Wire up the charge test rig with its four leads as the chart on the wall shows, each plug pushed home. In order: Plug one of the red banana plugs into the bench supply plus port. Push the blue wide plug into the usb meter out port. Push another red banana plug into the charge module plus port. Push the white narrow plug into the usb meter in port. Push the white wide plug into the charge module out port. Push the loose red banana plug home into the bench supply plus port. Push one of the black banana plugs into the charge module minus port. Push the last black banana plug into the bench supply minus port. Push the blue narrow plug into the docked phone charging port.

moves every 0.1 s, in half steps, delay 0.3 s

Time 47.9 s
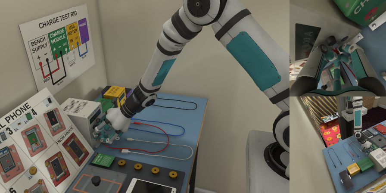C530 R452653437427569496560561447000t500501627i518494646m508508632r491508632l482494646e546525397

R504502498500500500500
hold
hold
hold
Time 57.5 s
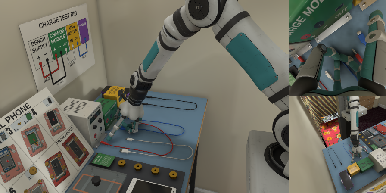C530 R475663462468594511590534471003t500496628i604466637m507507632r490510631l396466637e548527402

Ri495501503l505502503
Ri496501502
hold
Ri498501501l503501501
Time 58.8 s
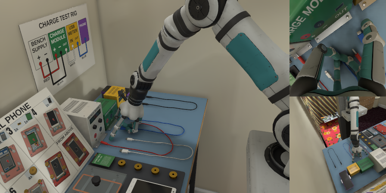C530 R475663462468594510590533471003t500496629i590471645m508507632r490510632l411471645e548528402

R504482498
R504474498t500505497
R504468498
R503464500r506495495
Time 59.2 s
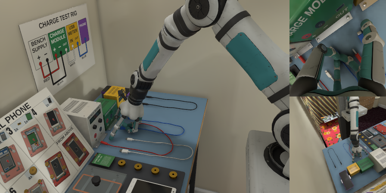C530 R475662462467594510590534471002t500496629i589471645m507507632r490510632l411471645e549527402

R504462498m493493493
R503460500
R504462498
R504476498
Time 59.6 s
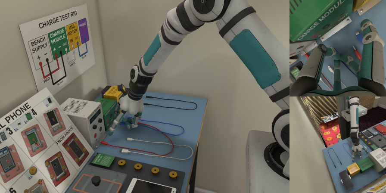C530 R475656462467594510589534471002t500497629i589471645m508507633r490510632l411471645e551523399

Rm492493493
hold
Rt500505496
Ri498501501l502501501
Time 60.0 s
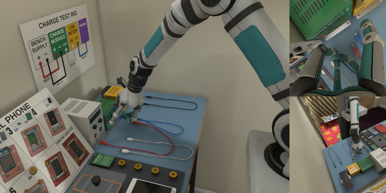C530 R475648462467594511589535471002t500497629i589471645m508507633r491510632l411471645e554520397

Ri493502503l509503504
Ri491503504
Ri491503503l509503503
Ri491503503l509503503
Ri491503503l509503503
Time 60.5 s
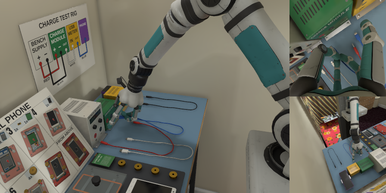C530 R475648462467594510589534471002t500497629i588472646m507507633r490510632l413472646e554520397

Ri491503502l509503502
Ri491503502l509503502
Ri491503502l509503502
Ri491503502l509503501
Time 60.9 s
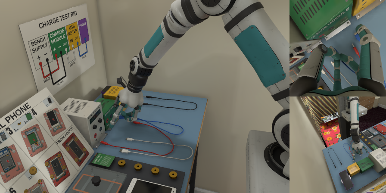C530 R475648462467594510589534471002t500497629i577475650m507507633r490510632l424476650e554520397

Ri491503501l509503501
Ri491503501l510503501
Ri491503501l509503501
Ri491503500l509503500
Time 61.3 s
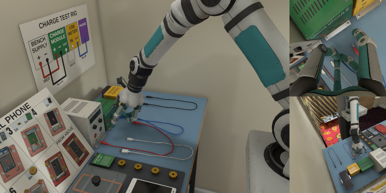C530 R475648462467594510589534471002t500497629i566479652m507507633r490510632l435479652e554520397

Ri478507499l522507498
R503496500i478507498l522507498
R503494500i479507497l521507496
R503492500i479507495l519506495
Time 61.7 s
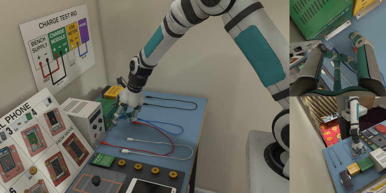C530 R475648462467594510589534471001t500498628i556482653m507507633r491510632l446483653e554520397

R504494498i483505495l515505496
R504494498l510503497
R504494498r506495494
hold
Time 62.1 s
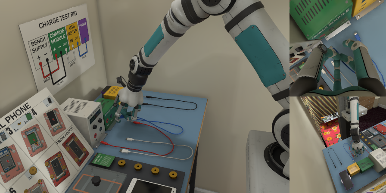C530 R475647462467594510589534471001t500498629i531490650m508507633r491510632l470491649e554519396

hold
hold
hold
hold
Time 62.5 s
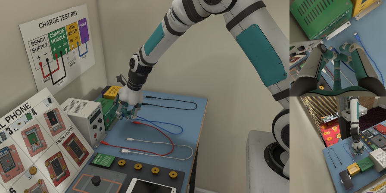C530 R475646462467594510589534471000t500498628i519494647m508506633r491509632l480494647e554519396

hold
R515494516502504504500
R530488537502508507500
R547480557502512511500
R559480571504516515500
R566494582505518516500
R567512587504520515500
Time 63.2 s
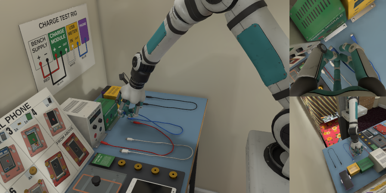C530 R478644466465593512588537469000t500498628i519494647m508506633r491509632l480494647e556518397

R560532587503520512500
R549548581506516509500
R515550564507508508500
R481542543505502506500
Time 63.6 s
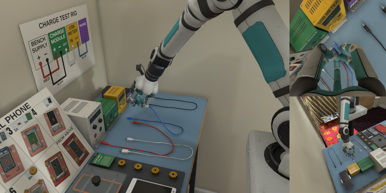C530 R490643484457588520578547459000t500498628i519494647m508506633r491509632l480494647e563519403

R465530524505498504500
R468520509506496502500
R484510501
hold
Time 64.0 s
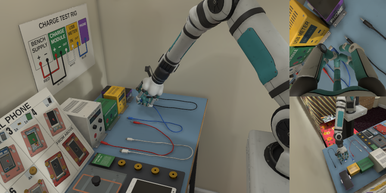C530 R493652499454585526572553455000t500498628i519494647m508506633r491509632l480494647e563528413

hold
hold
hold
hold
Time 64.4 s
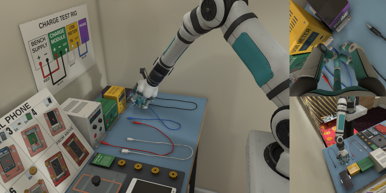C530 R488654502453584528572554458000t500498628i519494647m508506633r491509632l480494647e560532415

R503500492
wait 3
R492502501
R479502505
R472502504
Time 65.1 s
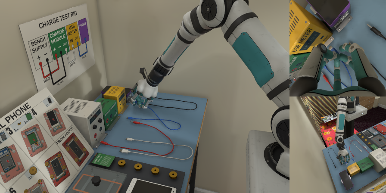C530 R488654501453584528572555458000t500498628i519494647m508506633r491509632l480494647e560532414

R475502504
R483502502
R492500501
hold
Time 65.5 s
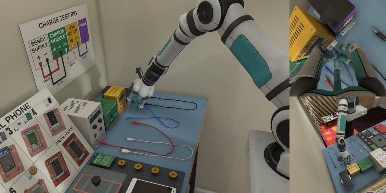C530 R483654503453584528572554458000t500498628i519494647m508506633r491509632l480494647e558534415

hold
hold
R504502495499498502500
R501504496
hold
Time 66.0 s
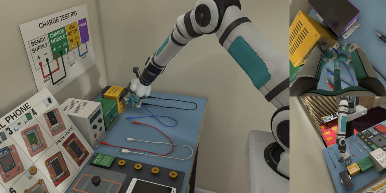C530 R480654504453584528572554458000t500498628i519494647m508506633r491509632l480494647e556536416

R501500496
R500498497
R500500497
R501500496502498504500
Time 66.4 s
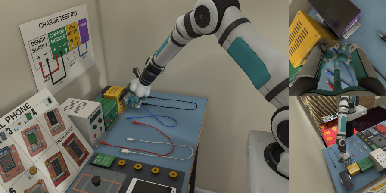C530 R480655504453584527572554458000t500498628i519494647m508506633r491509632l480494647e556536416

R499498494502494507500
R501498496503492510500
R500498497503492510500
R498498496503492510500
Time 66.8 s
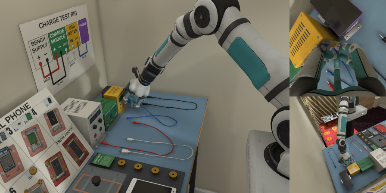C530 R479654504451583527572556459000t500498628i519494647m508506633r491509632l480494647e556536416

R498498496504494508500
hold
R498500496500498503500
hold
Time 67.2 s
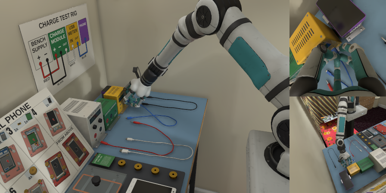C530 R478654504445579526571561464001t500498628i519494647m508507633r491509632l480494647e557537417

hold
hold
hold
hold
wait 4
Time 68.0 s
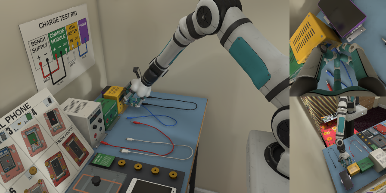C530 R478653505444578526570562465001t500499628i519494647m508507633r491509632l480494647e557537417

hold
hold
hold
hold
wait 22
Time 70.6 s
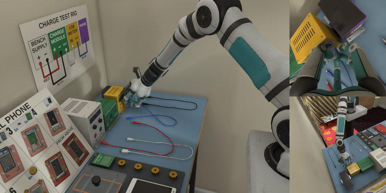C530 R478653505444578526570562465001t500499628i519494647m508507633r491509632l480494647e557537417

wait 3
R496500495502496504500
R494500495504492508500
R492500494504490511500
R491500496504490511500
hold
R492502494502496504500
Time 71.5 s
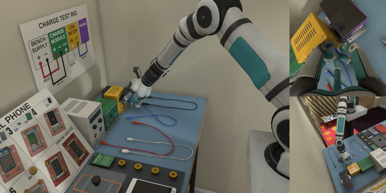C530 R478653505441577526570564468001t500499628i519494647m508507633r491509632l480494647e558537418

hold
hold
hold
R489502494
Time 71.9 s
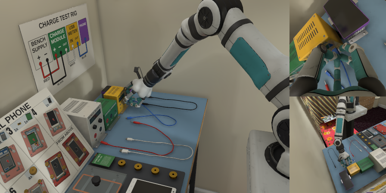C530 R478653505437573525568568472001t500499627i519494647m509507633r491509631l480494647e559538419

R488502493
R486502495
R489502494
hold
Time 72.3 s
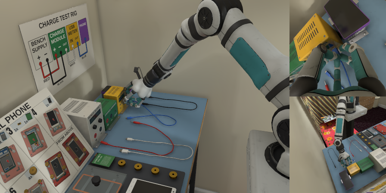C530 R477653505436573525568568472001t500499627i519494647m509507632r491509631l480494647e558538419

hold
R488502493
R485502494
R484502495
R482502494
hold
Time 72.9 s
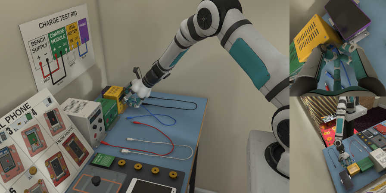C530 R476653505437573525568568472001t500499627i519494647m509508632r491509631l480494647e558539419

R484502495
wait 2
R489502494
R496500495
R504500495
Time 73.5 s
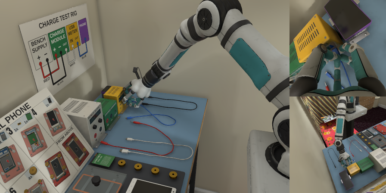C530 R476653505437573525568568472001t500500626i519494647m509508632r491510631l480494647e558539419

R508500493
R508500493
hold
hold
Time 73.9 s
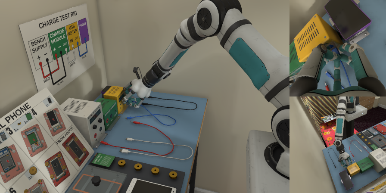C530 R477653505436573525568568473001t500499627i519494647m509507632r491509631l480494647e558539419

Ri504499500m505507499r495507499l497499500
Rm505510502r494511504
Rm508514508r492516509
Rr496509507
Rm501504505r500501504
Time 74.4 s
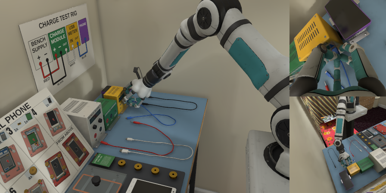C530 R477653505436573525568569473003t500500627i521493647m510509632r490511631l479493646e558538419

Rm500501504r502498503
Rm499500504r502497503
Rm500501504r501499504
Rm501503504r499501504
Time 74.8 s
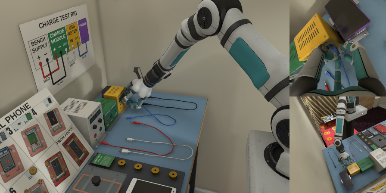C530 R477653505436573525568569473019t500502625i523492647m515520640r485521639l477493647e559538419

Rr498503504
Rr498503503
hold
R505500494
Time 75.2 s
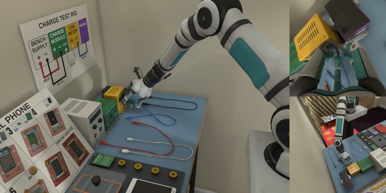C530 R477653505436573525568569473020t500501625i523492647m516522645r485521644l477493647e559538419

R510490493
R517478490
R530466487
R540458483
R550462480
